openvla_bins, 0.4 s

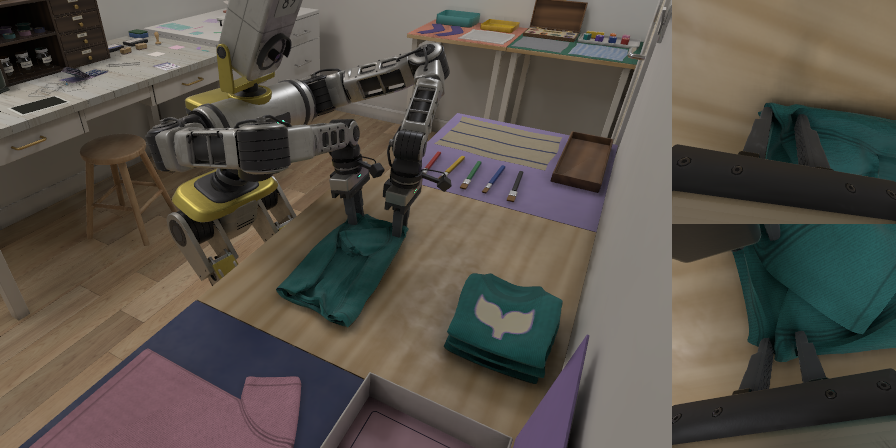R 48 -20 1181, 16 87 46, -47 48 -74, 27. L 150 9 1142, -2 83 56, -46 49 -74, 27. Base. Camera 660, 1 -83 -56

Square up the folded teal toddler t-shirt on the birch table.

128 128 128 127 127 127 51 128 129 128 128 129 127 52 128 128 128
